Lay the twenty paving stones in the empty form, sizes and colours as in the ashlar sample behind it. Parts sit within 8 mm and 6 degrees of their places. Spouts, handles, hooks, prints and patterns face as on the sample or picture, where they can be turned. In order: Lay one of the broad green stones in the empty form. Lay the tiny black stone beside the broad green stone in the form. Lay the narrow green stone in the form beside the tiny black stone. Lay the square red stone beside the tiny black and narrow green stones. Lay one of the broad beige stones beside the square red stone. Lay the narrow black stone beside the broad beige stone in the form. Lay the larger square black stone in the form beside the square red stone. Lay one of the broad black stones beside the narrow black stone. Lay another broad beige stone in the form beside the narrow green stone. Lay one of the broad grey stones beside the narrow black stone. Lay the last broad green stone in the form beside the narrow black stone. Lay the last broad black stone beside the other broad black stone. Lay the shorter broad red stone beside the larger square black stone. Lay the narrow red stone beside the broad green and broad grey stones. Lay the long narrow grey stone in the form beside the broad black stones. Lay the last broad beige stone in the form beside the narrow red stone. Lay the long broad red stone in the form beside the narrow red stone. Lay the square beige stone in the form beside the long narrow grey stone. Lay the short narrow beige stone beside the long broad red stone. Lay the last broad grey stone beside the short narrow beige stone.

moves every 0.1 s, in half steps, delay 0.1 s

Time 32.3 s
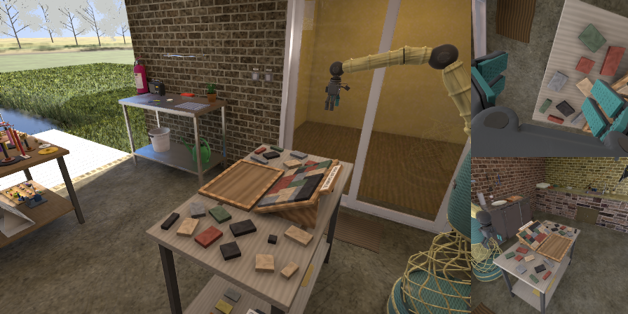C525 R653603641500600500444500417112e753526577

hold
R500494500
R500480500e500482500
R500464497e500464500
R500454497e500456500
R501454499e500458500
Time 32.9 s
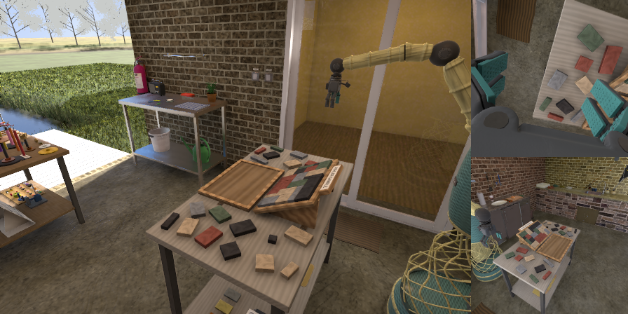C525 R653597641500600500444500417112e753522577

R500462500e500460500
R500476500e499468501
hold
hold
hold
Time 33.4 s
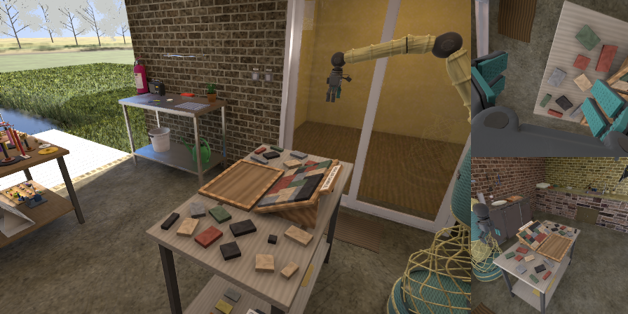C525 R653591641500600500444500417112e753513577

hold
hold
B500500502
B500500507
R499500499 B500500515
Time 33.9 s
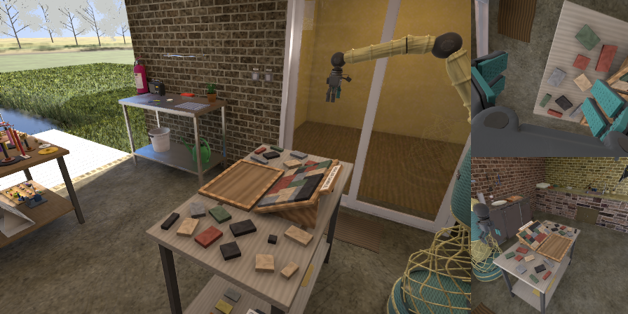C525 R652591641500600500444500417112e753514577

B500500524
R496500496 B500500533
B500500541
B500500549
R500498497 B500500555
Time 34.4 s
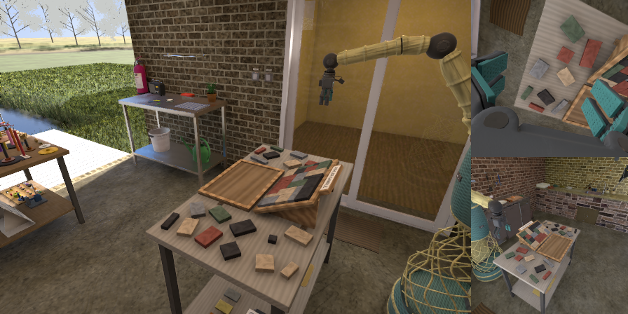C525 R633591622500600500455500411112e742514572

R498498496 B500500561
B500500567
B500500572
B500500575
R500498497 B500500578
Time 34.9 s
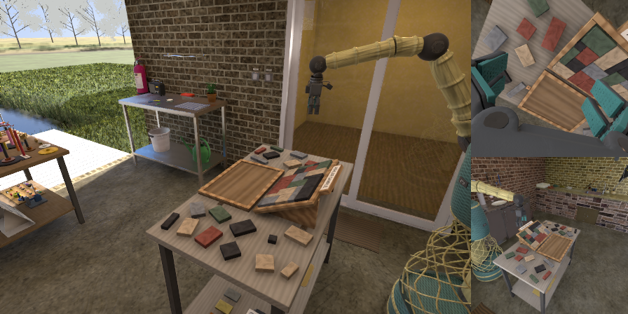C525 R602591576500600500478500402112e721514555

B500500580
B500500581
B500500582
B500500580
B500500579
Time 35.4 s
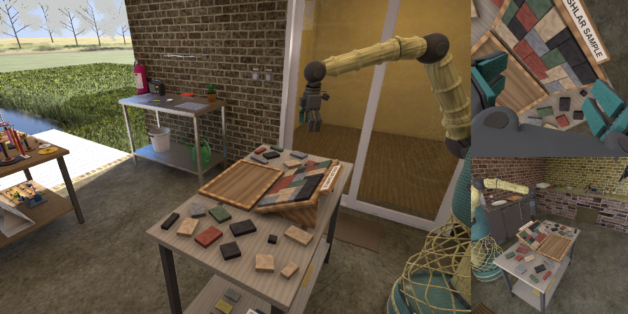C525 R581591511500600500509500400112e700514528

B500500576
B500500572
B500500567
B500500562
R501500501 B500500556
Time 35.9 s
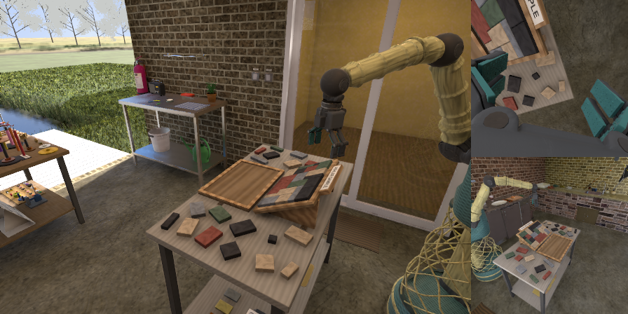C525 R579591450500600500536500407112e690514498

B500500550
R500498503 B500500543
R500498503 B500500534
B500500526
R500500503 B500500518
